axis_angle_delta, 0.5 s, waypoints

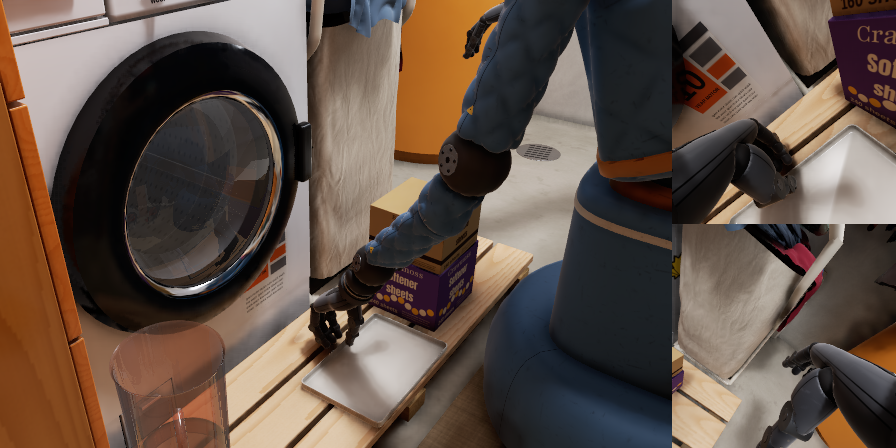R 494 -302 515, 0 0 -100, 100 0 0, 96, tips 17 -13 122, 29 106 123, 6 107 125, -18 107 121. L 503 237 93, -14 0 -99, -99 2 14, 15, tips 17 -33 123, 25 -64 124, 6 -64 124, -14 -63 122. Camera -51 1021 891, 51 -70 -50, -81 -59 1

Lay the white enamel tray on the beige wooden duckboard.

right position: 0.0 0.0 0.0; index: 0.0 0.0 0.0; middle: 0.0 0.0 0.0; ring: 0.0 0.0 0.0
left position: -3.6 -0.5 0.2; rotation: -0.96 0.27 0.02 0.4; gripper: 2.0; thumb: 0.0 0.4 0.0; index: 0.0 -0.1 0.0; middle: 0.0 -0.2 0.0; ring: -0.1 -0.2 0.0
